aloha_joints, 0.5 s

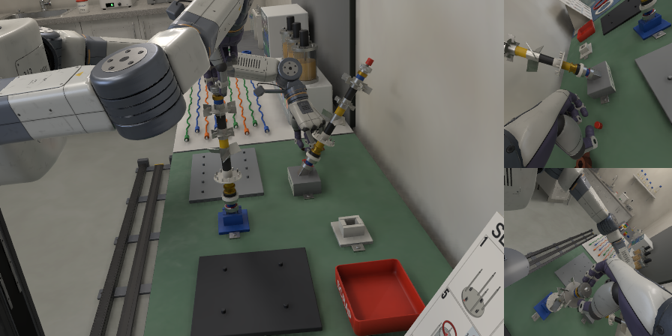R joints 97 25 -78 91 121 -76 -41, 476 17 327, 0 0 -100, -31 95 0, 32, tips 15 23 124, 24 70 126, 6 70 126, -10 40 66, -21 39 60. L joints 74 33 -87 38 124 -64 -78, 688 282 42, 0 0 -100, -34 94 0, 9, tips 17 -30 107, 18 -64 108, 7 -43 74, -10 -40 66, -21 -39 59. Torso joints 653. Camera 491 -976 612, 3 90 -43, 99 -8 -9
[1.299, 0.572, -1.523, 0.657, 2.159, -1.118, -1.365, 0.09, 0.017, -0.030, 0.107, 0.018, -0.064, 0.108, 0.007, -0.043, 0.074, -0.010, -0.040, 0.066, -0.021, -0.039, 0.059, 1.699, 0.444, -1.367, 1.581, 2.115, -1.334, -0.722, 0.33, 0.015, 0.023, 0.124, 0.024, 0.070, 0.126, 0.006, 0.070, 0.126, -0.010, 0.040, 0.066, -0.021, 0.039, 0.060, 0.653]

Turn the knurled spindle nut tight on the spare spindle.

[1.302, 0.573, -1.524, 0.662, 2.157, -1.118, -1.361, 0.09, 0.017, -0.030, 0.107, 0.018, -0.064, 0.107, 0.007, -0.043, 0.074, -0.010, -0.040, 0.065, -0.021, -0.039, 0.060, 1.684, 0.192, -1.341, 1.225, 2.258, -1.833, -1.473, 0.21, 0.015, 0.029, 0.124, 0.024, 0.066, 0.126, 0.006, 0.063, 0.126, -0.010, 0.040, 0.066, -0.021, 0.039, 0.060, 0.652]
